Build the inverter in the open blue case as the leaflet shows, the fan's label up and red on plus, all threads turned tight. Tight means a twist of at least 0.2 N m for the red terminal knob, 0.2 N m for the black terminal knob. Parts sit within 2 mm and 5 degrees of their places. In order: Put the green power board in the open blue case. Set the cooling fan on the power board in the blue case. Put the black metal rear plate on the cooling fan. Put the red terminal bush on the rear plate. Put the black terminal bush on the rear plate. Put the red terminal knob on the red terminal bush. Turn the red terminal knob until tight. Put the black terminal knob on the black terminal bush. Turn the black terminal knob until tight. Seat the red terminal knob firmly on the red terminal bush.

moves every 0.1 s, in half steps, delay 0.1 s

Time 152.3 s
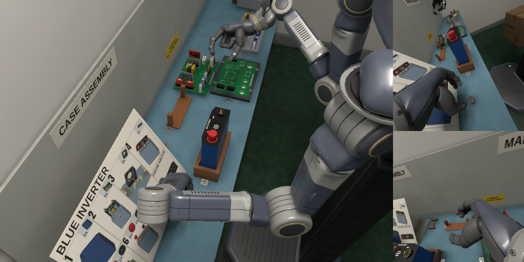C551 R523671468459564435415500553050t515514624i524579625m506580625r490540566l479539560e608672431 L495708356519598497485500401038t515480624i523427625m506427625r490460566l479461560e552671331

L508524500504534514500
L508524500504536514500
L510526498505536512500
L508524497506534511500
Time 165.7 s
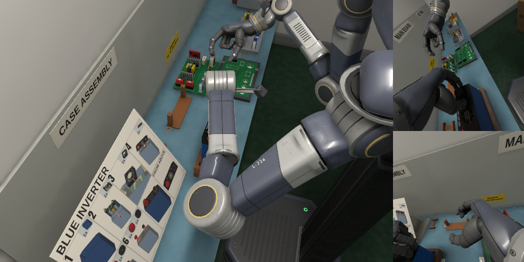C551 R523671468459564435415500553050t515514624i524579625m506580625r490540566l479539560e608672431 L522684420500600499506499400032t515477624i524429625m507430625r490460566l479461560e511642318

L501498501500398503500
L501498501499396501500
L501500501499394501500
L500502500499392501500e541542598
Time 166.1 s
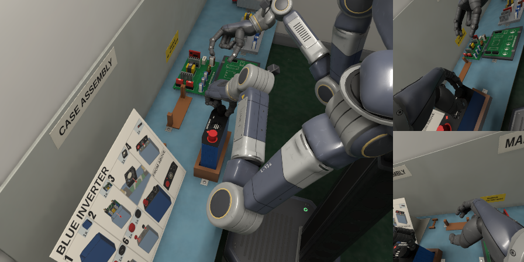C551 R523671468459564435415500553050t515514624i524579625m506580625r490540566l479539560e608672431 L522683421500600501574500433032t515477624i524429625m507430625r490460566l479461560e523657330

L501502499499408501500
L503502497499444501500
L503502497497470500500
L501500496497480500500
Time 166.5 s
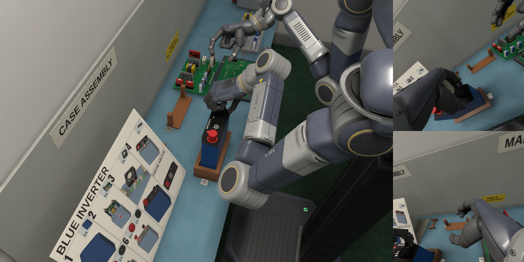C551 R523671468459564435415500553050t515514624i524579625m506580625r490540566l479539560e608672431 L522684421500600500597500475032t515477624i524429625m507430625r490460566l479461560e528661343

L501500499499482501500
L501500499499482501500
L503500500500484500500
L501500499500482500500
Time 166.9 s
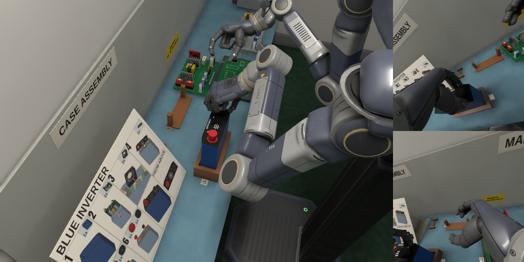C551 R523671468459564435415500553050t515514624i524579625m506580625r490540566l479539560e608672431 L522684421500600500599500488032t515477624i524429625m507430625r490460566l479461560e529661348

L501500499500482500500
L501496501500482500500
L503492508503482500500e544520523
L503496503503482500500e593544519
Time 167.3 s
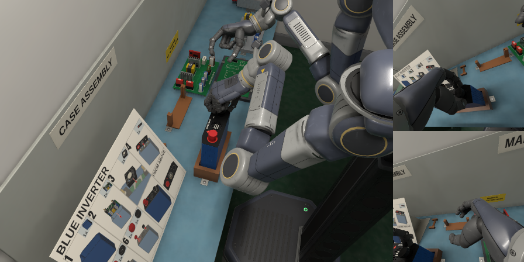C551 R523671468459564435415500553050t515514624i524579625m506580625r490540566l479539560e608672431 L522683422500600501600500502032t515477624i524429625m507430625r490460566l479461560e533662352

L502504491497480500500e602540518
L500504492499476501500e585526525
L498502496500474503500e575514530
L500500497500474500500e570508530
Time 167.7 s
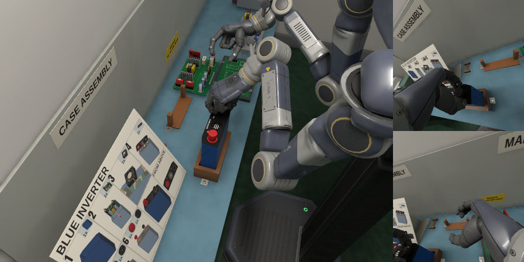C551 R523671468459564435415500553050t515514624i524579625m506580625r490540566l479539560e608672431 L522683422500600500598500519032t515477624i524429625m507430625r490460566l479461560e552669357

L500500497500474500500e563500532
L501500499500474500500e554496532
L501498499501474501500e549494533
L501498499501474501500t500499500i500501500m500501500e544492531
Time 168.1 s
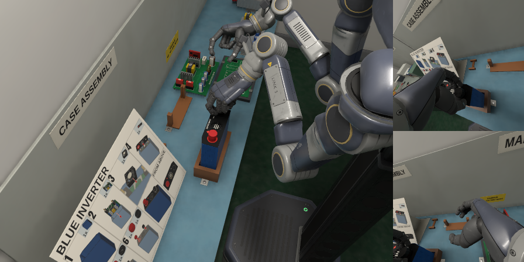C551 R523671468459564435415500553050t515514624i524579625m506580625r490540566l479539560e608672431 L522683421500600500592500538032t515477624i524429625m507430625r490460566l479461560e565668364

L501498499500466500500t500496500i500505500m500504500e551484542
L501500499500456500500e558472555
L503502497500470500500t500496500i500505500m500504500e548478540
L503500497500496500500t500497500i500505500m499500500
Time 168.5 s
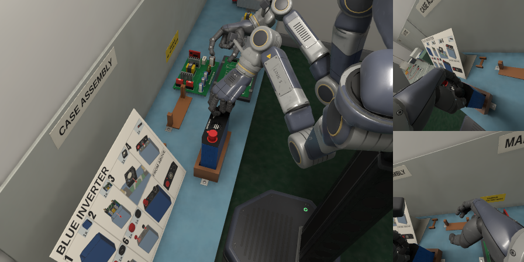C551 R523671468459564435415500553050t515514624i524579625m506580625r490540566l479539560e608672431 L522684422500600500580500560025t515473624i524434625m507432625r490460566l479461560e576664373

L503500497500510500500t500497500i500499500e512500495
L501500496500514500500t500497500i500499500m500499500e512502492
L501500499500526500500t500496500
L501498499500540500500t500498499i499504499m500502499r500500499
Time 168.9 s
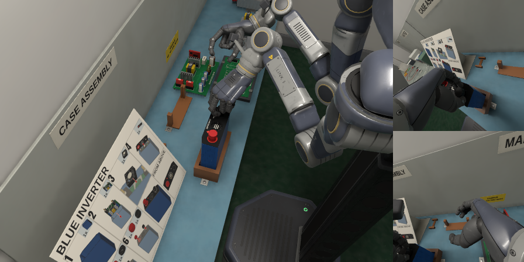C551 R523671468459564435415500553050t515514624i524579625m506580625r490540566l479539560e608672431 L522684422500600500587500550022t515470624i524433626m506432625r490460566l479461560e578665371

L501498496500564500500t500494498i499507499m500505499r500500497l500500498
L501500496500586500500
L501500496500598500500t500493498r500500497l501500497
L501500496500602500500t500491498m500503499r500500497
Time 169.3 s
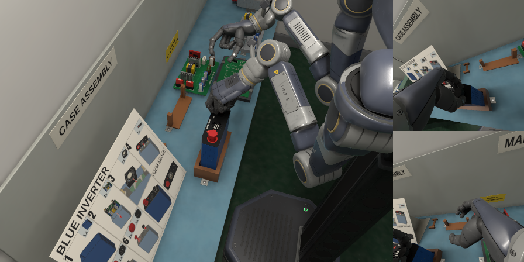C551 R523671468459564435415500553050t515514624i524579625m506580625r490540566l479539560e608672431 L522684421500600499600500492019t516469624i524437625m506434625r490460563l479461557e574671356

L501500496500602500500t500489497i499505499m500503499r500500497l501499497
L501500496501602499500t499488496i499506498m500504498r500500497
L498500496501602499500r500500497l500500498
L498500496501602499500t499488496i499507498m500506498l500500498
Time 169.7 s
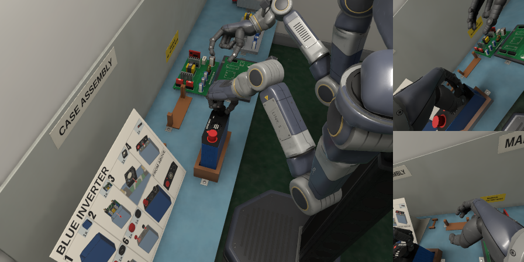C551 R523671468459564435415500553050t515514624i524579625m506580625r490540566l479539560e608672431 L522684421500600499566499425018t516469623i524437625m506434624r490460560l479460554e571673344

L500500497500602500500r500499498l500500498
L499500499500602500500l500499498
L499500499501602499500
L499500499501604499500r499499499l500499499e462480584
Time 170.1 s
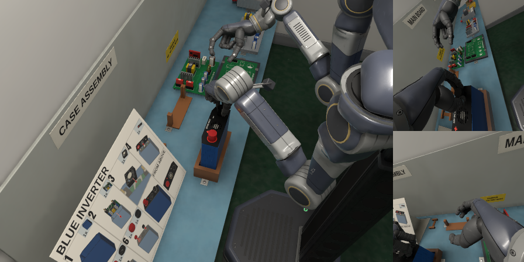C551 R523671468459564435415500553050t515514624i524579625m506580625r490540566l479539560e608672431 L522684421499600499496499400018t516469623i523438625m506435624r491459558l479460552e568671353

L500500500500604497500
L499498501499602499500
L499498501500584500500r500499499l500499499e434476538
L500498500500558500500e430488494
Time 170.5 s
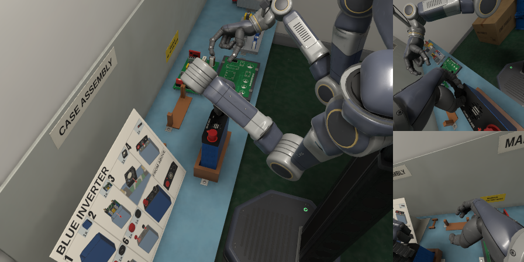C551 R523671468459564435415500553050t515514624i524579625m506580625r490540566l479539560e608672431 L521684421499600500431500427018t516469624i524438625m506435624r490458557l478459551e556666366

L501498499499542499500e426492472
L501498499499538499500e427488470
L500498500499536499500e433484476
L501498501500540500500e432478480
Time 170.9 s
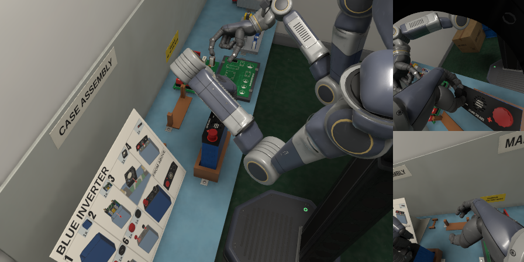C551 R523671468459564435415500553050t515514624i524579625m506580625r490540566l479539560e608672431 L521684421499600500413499451018t516469624i524438625m506435625r490458556l478458551e541664360

L501498501500554500500e418464484
L501498501500566500500t498486497m500504499r500499499e409450491
L500498500499574499500e408434501
L501500499499586499500e407416517
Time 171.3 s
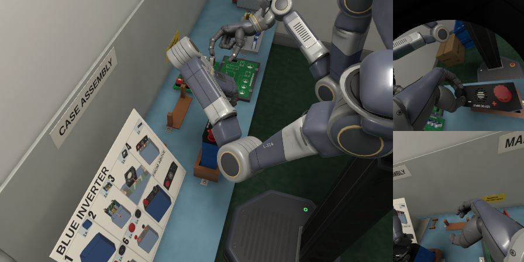C551 R523671468459564435415500553050t515514624i524579625m506580625r490540566l479539560e608672431 L521684421499600500400499497018t516469624i524438625m506435625r490457556l478458551e523654358

L503500500500598500500e417400533
L503500500500602500500e435394549
L504500501499594499500t499492498i500503499m500503499e459404555
L504500501499574499500t500499500i500501500m500501500e480430546
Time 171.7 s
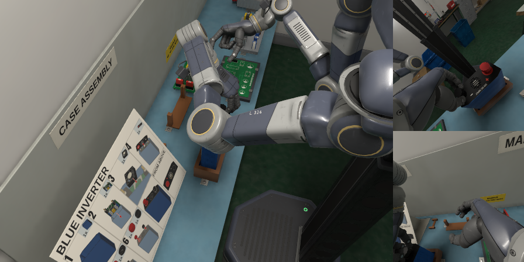C551 R523671468459564435415500553050t515514624i524579625m506580625r490540566l479539560e608672431 L521684421499600500423500564018t515469624i524437625m506434625r490457556l478458551e509633367

L506500500500552500500t500501500i500499500m500499500e492456533
L504500498500532500500t500503500i499498500m500497500
L506500500500518500500t499503500i499497500m500496500
Lt499506500i500494500m500494500r500501501l500501501
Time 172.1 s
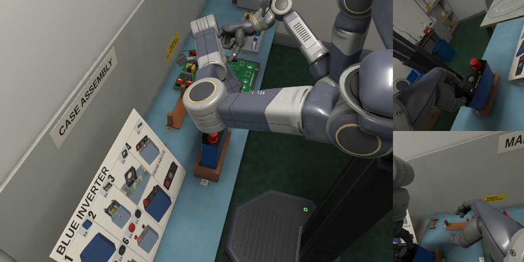C551 R523671468459564435415500553050t515514624i524579625m506580625r490540566l479539560e608672431 L521684421500600500443500582024t516472625i523434626m506432625r490457556l478458551e508627372

Li500494500m500498500r500501502
Lm500499500r500501505l500501504
Li500499500r500501504l501501504
L500498497500492500500r500501507l501501506e494490498
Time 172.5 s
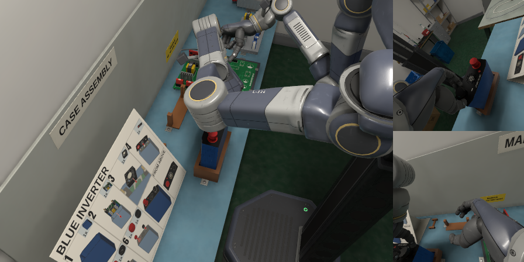C551 R523671468459564435415500553050t515514624i524579625m506580625r490540566l479539560e608672431 L521684422499600500444500583033t515477625i524429626m506429625r490459560l478460554e508627372

L500498497500472500500e491492486
L500500497501446499500r500501505l500501504
L501500496503418500500r500500502l500500502
L501500496501402501500l500500501e487536424
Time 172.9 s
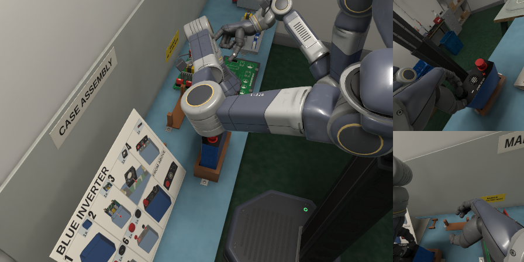C551 R523671468459564435415500553050t515514624i524579625m506580625r490540566l479539560e608672431 L521684422499600500417500555033t515477625i524429626m506429625r490460566l478461559e506629365

L501498496500396500500
L501498496500394500500
L501498496500394500500e511548400
L501498496500394500500
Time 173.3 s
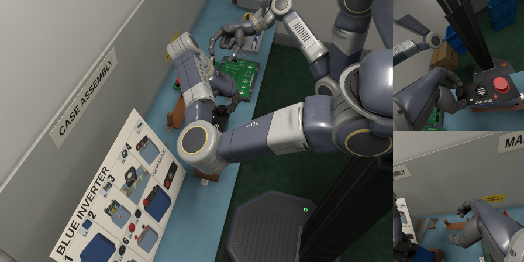C551 R523671468459564435415500553050t515514624i524579625m506580625r490540566l479539560e608672431 L521684421499600500401499489033t515477625i524429626m506429625r490460566l478461559e506636351

L503500497500396500500
L503500497501396501500e548552416
L503498497501394501500
L504498498500394500500
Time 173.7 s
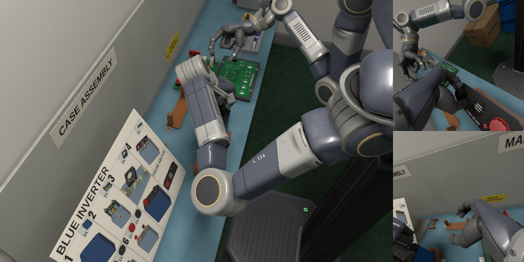C551 R523671468459564435415500553050t515514624i524579625m506580625r490540566l479539560e608672431 L521684421499600500446499416033t515477625i524429626m506429625r490460566l478461559e516650327

L506498500500394500500
L503500500500394500500
L503500500500394500500
L503500500500394500500
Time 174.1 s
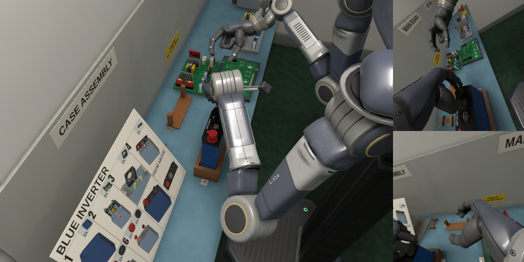C551 R523671468459564435415500553050t515514624i524579625m506580625r490540566l479539560e608672431 L522684421500600500523500403033t515477625i524429626m506429625r490460566l478461559e532662324

L503500500499394501500
L501500499499394501500e525520562
L501502499499394501500
L500502500499400501500
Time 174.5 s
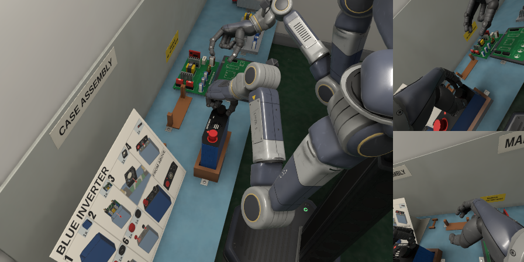C551 R523671468459564435415500553050t515514624i524579625m506580625r490540566l479539560e608672431 L522683421500600501585500448033t515477625i524429626m506429625r490460566l478461559e540667336

L503502500497416500500
L503500500497428500500
L501496501499438501500e508492566
L503494503500454500500e553510552
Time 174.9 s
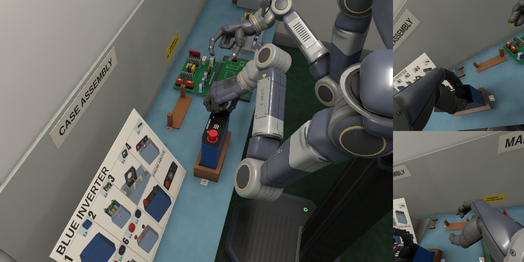C551 R523671468459564435415500553050t515514624i524579625m506580625r490540566l479539560e608672431 L521683422500600500600500497033t515477625i524429626m506429625r490460566l478461559e538665348

L503500500500470500500e577520537
L502504494499478501500e574516525
L501502496499478501500e564508525
L500500497500478500500e555504528
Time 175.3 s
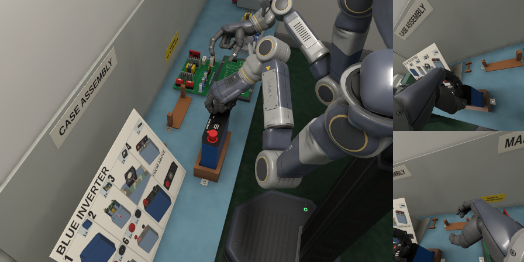C551 R523671468459564435415500553050t515514624i524579625m506580625r490540566l479539560e608672431 L522683422499600500597501523033t515477625i524429626m506429625r490460566l478461559e554668359

L500500497500478500500e551500527
L501500499500478500500e545496527
L501500499500478500500e543494527
L501500499500478500500e538494526
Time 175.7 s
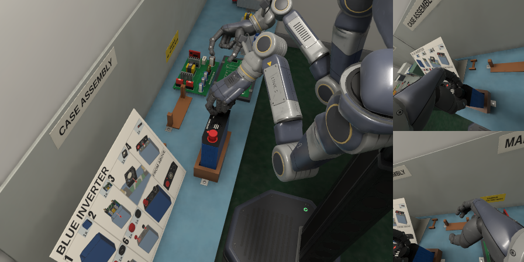C551 R523671468459564435415500553050t515514624i524579625m506580625r490540566l479539560e608672431 L522684422500600500592500538033t515477625i524429626m506429625r490460566l478461559e564668364

L500498497501472501500t500494500i500506500m500505500e543486536
L500498497501460501500e555476549
L501498499500466500500t500494500i500506500m500505500e551476545
L504500498499490499500t500495500i500505500m500505500
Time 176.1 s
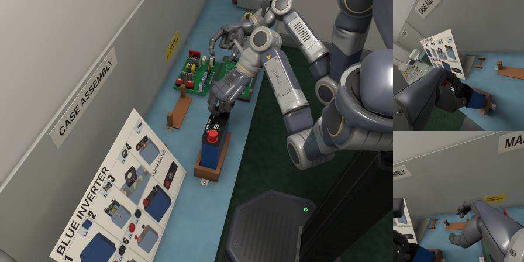C551 R523671468459564435415500553050t515514624i524579625m506580625r490540566l479539560e608672431 L521683422500600500581500559023t515472625i524435626m506433625r490460566l478461559e575664373

L503500497500508500500t500498499i500502499m500501499e514500499
L501500496500512500500t500493497i499504498m500504498r500500498l501500499e512502492
L503500497500522500500t501488496i499506498m500506498r500500497l501500497
L501498499500538500500t501487496m500506498
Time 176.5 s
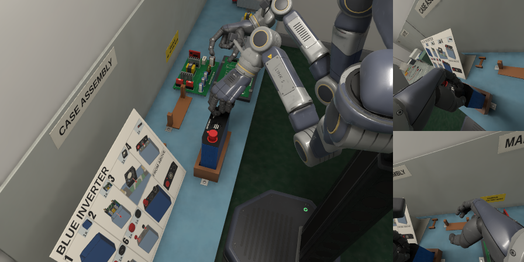C551 R523671468459564435415500553050t515514624i524579625m506580625r490540566l479539560e608672431 L522684422500600500586500551019t516469624i524436625m506434625r490459564l479461558e577664371

L501498499500560500500t500488497i499507498r500500497l501500497
L501500496500582500500m500506498r500500497l500500498
L501500496501598501500l500500498
L501500496500602500500r500500497l500500498
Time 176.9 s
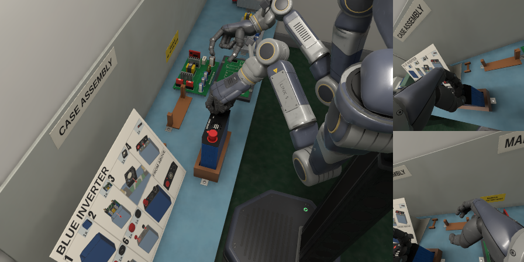C551 R523671468459564435415500553050t515514624i524579625m506580625r490540566l479539560e608672431 L522684421500600500600500496018t516469624i524437625m506435625r490460561l479461555e574670356

L500500497500602500500
L500500497501602499500t500487496r500499497l500499498
L500500497501602499500
L500500497500602500500
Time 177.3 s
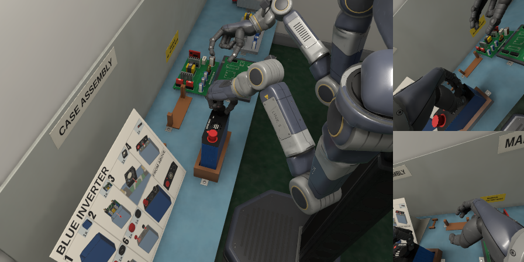C551 R523671468459564435415500553050t515514624i524579625m506580625r490540566l479539560e608672431 L522684421500600499569499427018t516469624i524437625m507435625r491459558l479460553e571672344

L500500497500602500500r499499499l500499499
L499500499500602500500
L499500499500602500500
L500500500501602499500r500499499l500499499e465482584
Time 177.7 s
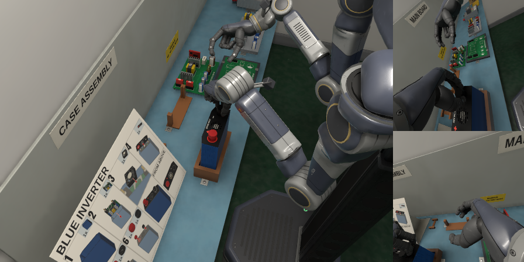C551 R523671468459564435415500553050t515514624i524579625m506580625r490540566l479539560e608672431 L521684421499600499500499400018t516469624i524437625m507435625r490458557l478459552e568671352

L500500500500604497500
L501500501499604499500
L500498500499590499500e438472546
L500498500499564499500e432484504
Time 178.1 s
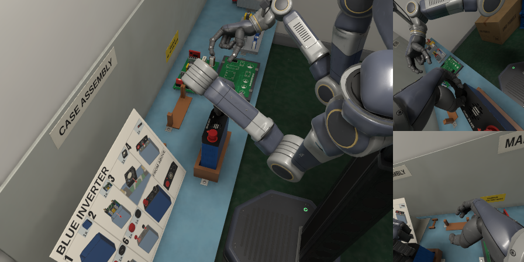C551 R523671468459564435415500553050t515514624i524579625m506580625r490540566l479539560e608672431 L521684421499600500433500426018t516470624i524437625m507436625r490457556l478458551e557666367

L500498500499544499500e428492476
L501498499499538499500e429492469
L501500499499538499500t498487496e432486474
L500498500499540499500e432478480
